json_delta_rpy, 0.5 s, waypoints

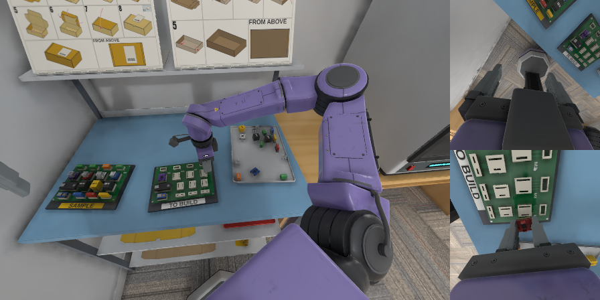R 464 -208 69, -1 -1 -100, 95 -33 0, 29. L 441 210 309, 0 0 -100, 0 -100 0, 94. Base. Head -35 48. Camera 115 -46 570, 55 -39 -74, -58 -82 0

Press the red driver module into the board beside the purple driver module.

{"right": {"position": {"x": 51.7, "y": 100.8, "z": -14.1}, "rotation": {"roll": 0.7, "pitch": -0.4, "yaw": -6.6}, "grip": 0.00}, "left": {"position": {"x": 0.0, "y": -0.1, "z": 0.0}, "rotation": {"roll": -0.1, "pitch": 0.0, "yaw": 0.0}}}
